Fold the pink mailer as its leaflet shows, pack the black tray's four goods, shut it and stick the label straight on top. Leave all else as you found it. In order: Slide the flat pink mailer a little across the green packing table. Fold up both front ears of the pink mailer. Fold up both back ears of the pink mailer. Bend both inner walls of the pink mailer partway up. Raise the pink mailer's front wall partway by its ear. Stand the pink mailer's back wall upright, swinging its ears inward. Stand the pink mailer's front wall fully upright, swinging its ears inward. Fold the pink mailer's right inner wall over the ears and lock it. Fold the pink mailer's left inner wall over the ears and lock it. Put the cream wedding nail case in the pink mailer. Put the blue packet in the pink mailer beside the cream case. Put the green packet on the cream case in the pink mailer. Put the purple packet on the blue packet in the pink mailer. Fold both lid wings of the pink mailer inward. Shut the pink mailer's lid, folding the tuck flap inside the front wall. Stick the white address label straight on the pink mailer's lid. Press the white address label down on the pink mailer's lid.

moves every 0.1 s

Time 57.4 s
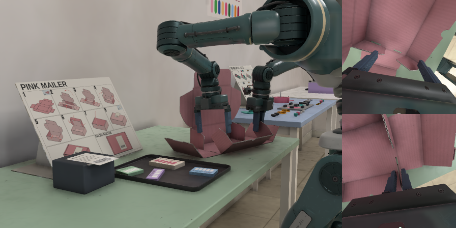C507 R589564618496600506576500565010e653486649 L542559586509599494578490439109e505480526

hold
R500501500
hold
hold
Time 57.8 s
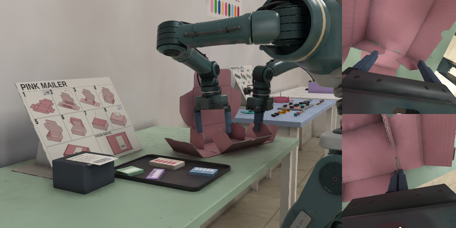C507 R589564618496600506576500565002e653486649 L542559586509599494578490439109e505480526

hold
hold
R494504506
R488508512
R484514518
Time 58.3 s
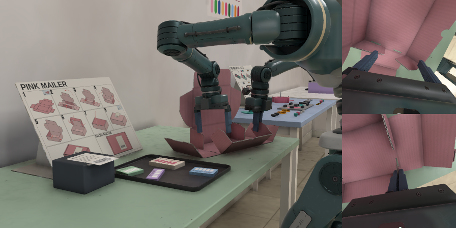C507 R587565620497600504576499565003e652486649 L542559586508599494578490439109e505480526

R484519518
R485523515
R487526513e489509496
R490527510
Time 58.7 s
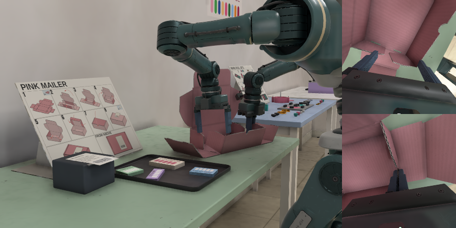C507 R582571626497600504576499565003e649489648 L542559586508599494578490439109e505480526

R492526507
R496520504 L500510498499500500500
L500512498501500502500
R499508499 L500513498502500503500
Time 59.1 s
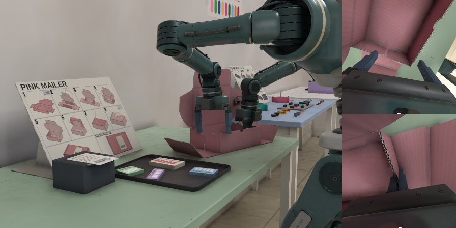C507 R580576628497600505576499565003e647491647 L542559586505600497579494439109e505480526

L500513498501500503500
L500514498501500503500
L500514498501501503500
L500512498
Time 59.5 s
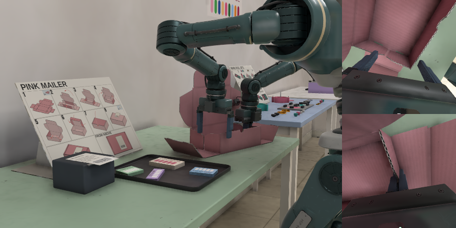C507 R580576628496600505576499565002e647491647 L542561586496600504579506439109e505480526

hold
hold
L499511500497498497480
R500507499500500501523 L497513502497496497500
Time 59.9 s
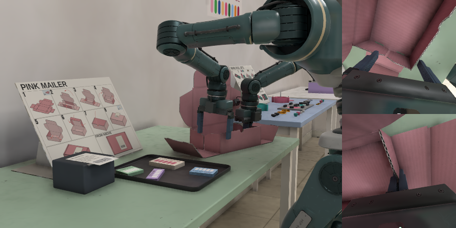C507 R580576628496600505576499565002e647491647 L541561587494600506580508440102e505480526

hold
hold
hold
R504507503 L499513498
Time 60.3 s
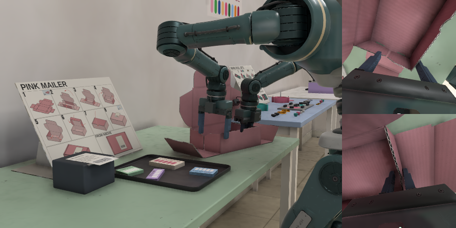C507 R579576627494600505576501566024e647492647 L541562587495600506580507441093e505480526

hold
R504505504
R504494504 L499512498497499497506
R504479503
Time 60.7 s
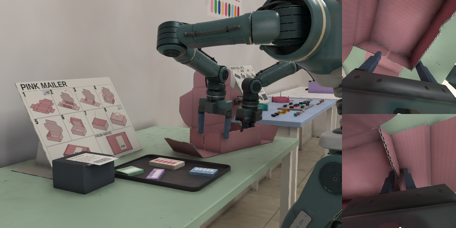C507 R581574628495600505576500565025e648491647 L541562587495600505580507441092e505481526

R500460502
R501451503498500502475
R506450507494500508500e534476508
R513455512490500514500e553481506
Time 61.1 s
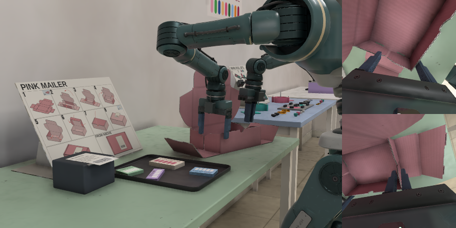C507 R583555629487599500576509565008e656483650 L541562587495600505580507441092e505481526

R518464517487501518500e567488501
R520473522486501520500
R521489531486501520500
R521503538487500518500
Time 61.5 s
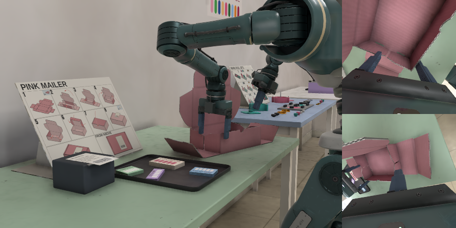C507 R592545639460590483569542559000e684480648 L541562587495600505580507441092e505481526

R521510541489501516500
R519512538491501514500
R515510532493500512500
R511508524494500509500
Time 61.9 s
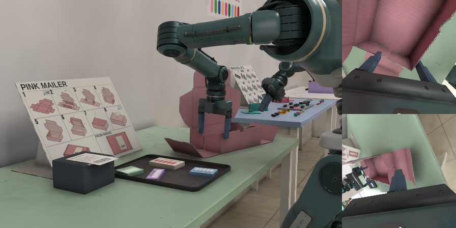C507 R600549654443578473559562552000e696484643 L541562587495600505580507441092e505481526

R505505514497500505500
R501503505
hold
hold
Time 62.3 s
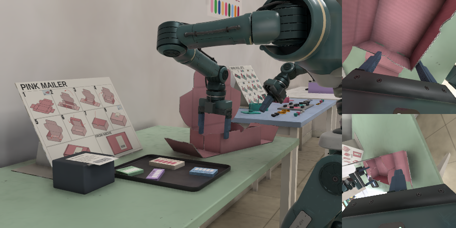C507 R601550656441576472558564551000e698485642 L541562587495600505580507441092e505481526

hold
hold
R503512503497500502500 L499511498497499498510
R507524506495500505500 L500511497497500498504
R508535507493501506500
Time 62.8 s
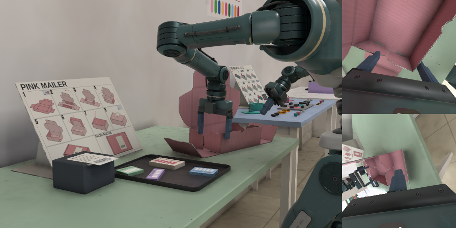C507 R603554657439573469556567549000e698487642 L541562587495600505580507441102e505481526

R504540505493501507500 L500509497496500497500
R497542498494501506500e487523500
R490540492496500505500e484523500
R482527486498500503500e484518501
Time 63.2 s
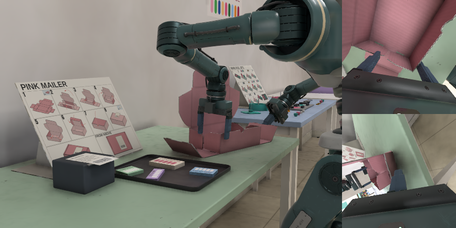C507 R602571656432564464550576542000e693496642 L541562587495600505580507441097e505481526

R479513482499500501514e488510501
R483496485e496498502
R488486489500500500539
R490483492
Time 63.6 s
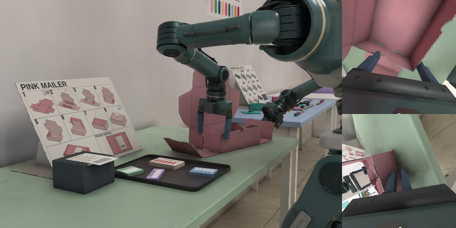C507 R596572651432563464549577542012e690497642 L541562587495600505580507440097e505481526

R488484490500500500540
R487485489500500499532
R486486487500500500500
R483487485498500502500
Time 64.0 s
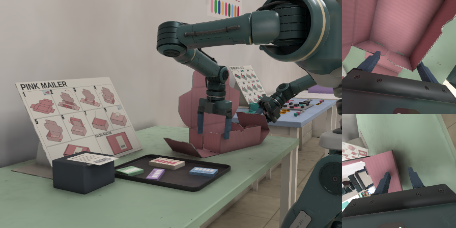C507 R591565647432564464549576542048e690495643 L541562587495600505580507441097e505481526

R479489482497500503500
R477493480496500504500
R476496479496499504500
R477501480497500503500e484506503
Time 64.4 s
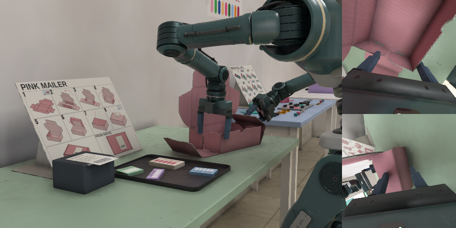C507 R582561638428558461545581538058e686497644 L541562587495600505580507440097e505481526

R477504481500500500497
R484505486507502495500
R490505492513504490500
R494504495515505489497
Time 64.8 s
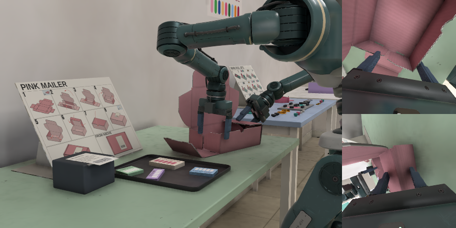C507 R575562633431565468550575543056e679492647 L541562587494600505580507440097e505481526

R495503496514504490500
R496502497512503492500
R497502496510503493500
R497502496511503493495
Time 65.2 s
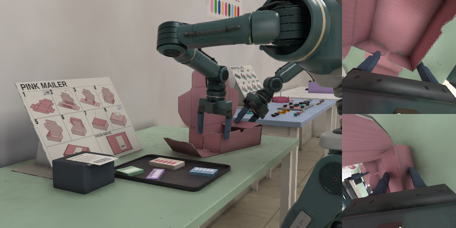C507 R574563632439577485561559553054e668477651 L541562587494600505580507440097e505481526

R497503497516504490500
R496504498521504488496
R496505499524504487500
R497506500524504487496e460503497
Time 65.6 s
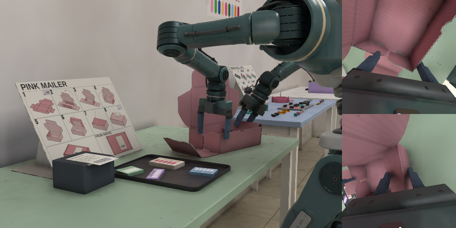C507 R573564631453587511572531562049e660480651 L541562587494600505580507440097e505481526

R498507501524503487500e454501494
R498508501523502489500
R499511502516501495500
R500514502509500501500
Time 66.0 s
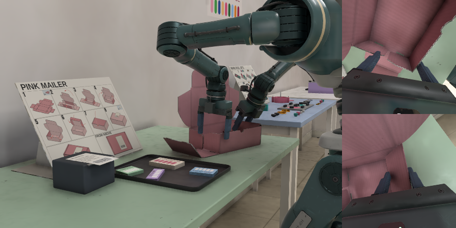C507 R573565631466586539576501565046e644481648 L541562587494600505580508440097e505481526

R501517502506500503500
R502517503505501503460
R504512505503501502460 L501507496497499497500
R507507508501501500460 L501504497498499498500
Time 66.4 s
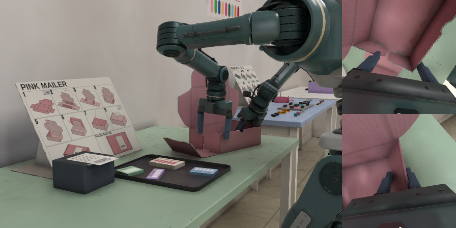C507 R573571631461581544576500565036e643487647 L541562587494600506580508440097e505481526

R509504509500500499490 L502501499499499498500
R509504509500500500490e508497502 L501500500
R507503507501501500473e504498501 L501500500
R504503505 L500500500499500499500
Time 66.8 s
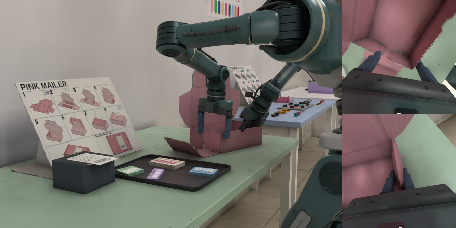C507 R576571633462581544576500565018e646485648 L541561587495600505580507441096e505480526

hold
hold
hold
hold
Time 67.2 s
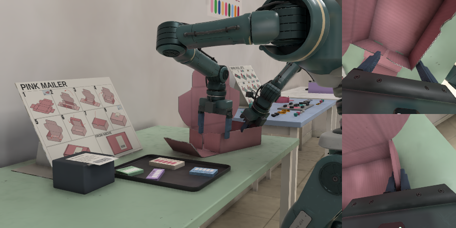C507 R576571634462581545576500565009e646485648 L541562587495600505580507441096e505480526

hold
L500500500
hold
hold
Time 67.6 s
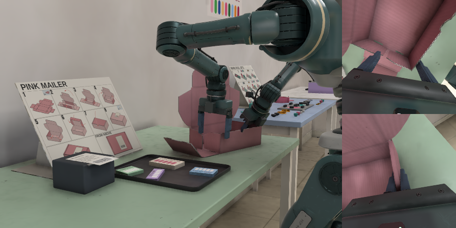C507 R576571634462581545576499565009e646485648 L541561587495600505580507441096e505480526

hold
hold
R500503501501500499505
R500505501502500497500
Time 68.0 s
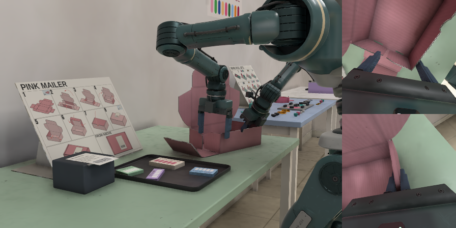C507 R576571634462581546576499565009e645485648 L541561587495600505580507441096e505480526

R501508502
R501512502
R501516502
R501518502501500498505
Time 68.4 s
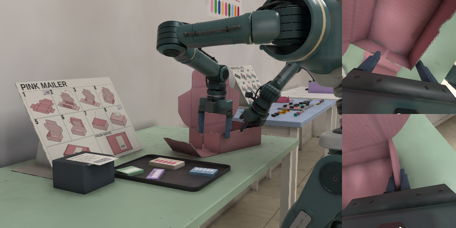C507 R576572634463581546576498565009e645486648 L542561587495600505580507441096e505480526

hold
R501516502
hold
hold
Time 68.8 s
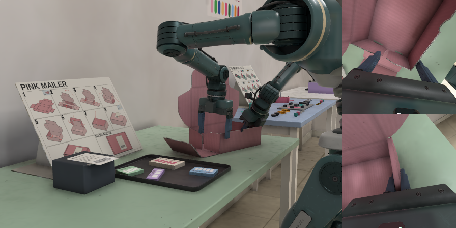C507 R576572634464582545576497565010e645486648 L542561587495600505580507441096e505480526

hold
hold
R501523503502500500508
R500532503
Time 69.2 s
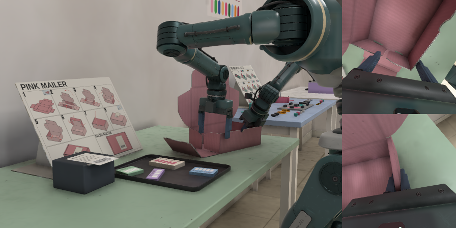C507 R576573634464582545576497565009e645487648 L542561587495600505580507441096e505480526

R499501501500500500500e500500500
R498502502500500500508
hold
R501504501
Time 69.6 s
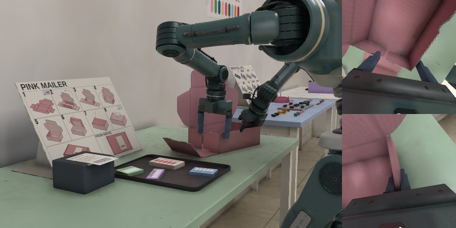C507 R576573634465584543576498565010e645486648 L541561587495600505580507441096e505480526

hold
R501503501501501500510
R502505501502501501506
R501507501503500501500
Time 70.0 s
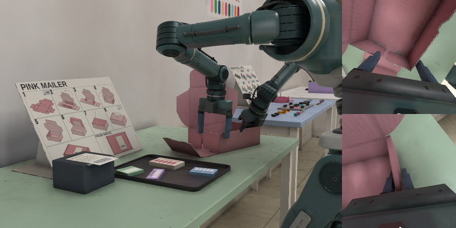C507 R576573634465583543576498565019e645486648 L541561587495600505580507441096e505480526

R502509501504500501500
R502511500505501501484 L500501500500500500514
R503512500504501501500 L501499499
L502496498500500500460
